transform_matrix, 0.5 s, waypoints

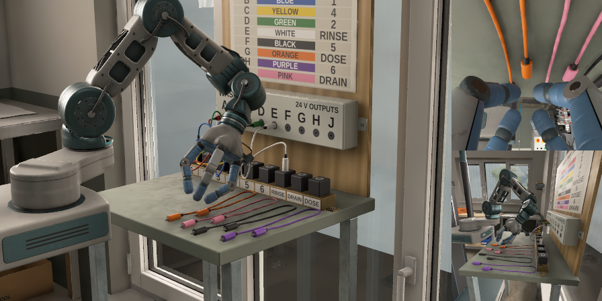R 361 -131 58, -64 -6 -77, -48 -75 45, 27, tips 0 -23 158, 24 0 158, 0 23 157, -23 0 157. Base. Camera -643 -1367 523, 64 73 -23, 75 -66 -2
matrix: 0.603 -0.479 -0.637 0.361 -0.657 -0.752 -0.056 -0.131 -0.452 0.453 -0.768 0.058; gripper: 0.027; thumb: 0.000 -0.023 0.158; index: 0.024 0.000 0.158; middle: 0.000 0.023 0.157; ring: -0.023 0.000 0.157
base: 0.000 0.000 0.000

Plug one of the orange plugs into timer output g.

matrix: 0.534 -0.377 -0.757 0.368 -0.652 -0.753 -0.084 -0.132 -0.538 0.539 -0.648 0.032; thumb: 0.000 -0.024 0.158
